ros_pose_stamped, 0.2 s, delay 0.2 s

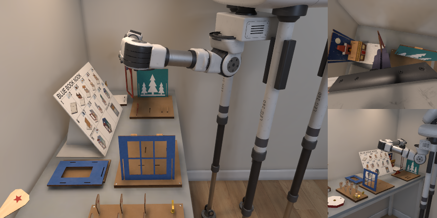R 559 -450 192, 8 -60 -79, -99 -14 0, 2. Base. Camera 746 857 588, -26 -86 -45, -96 29 0
pose: {position: {x: 0.5587, y: -0.4495, z: 0.1918}, orientation: {x: 0.717, y: -0.619, z: 0.242, w: 0.212}}
gripper: {position: 0.0021}
base: {forward: 0.0000, left: 0.0000, turn_left: 0.000}

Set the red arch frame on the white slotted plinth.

pose: {position: {x: 0.5860, y: -0.4619, z: 0.1860}, orientation: {x: 0.630, y: -0.706, z: 0.213, w: 0.244}}
gripper: {position: 0.0001}
base: {forward: -0.0003, left: 0.0000, turn_left: 0.000}
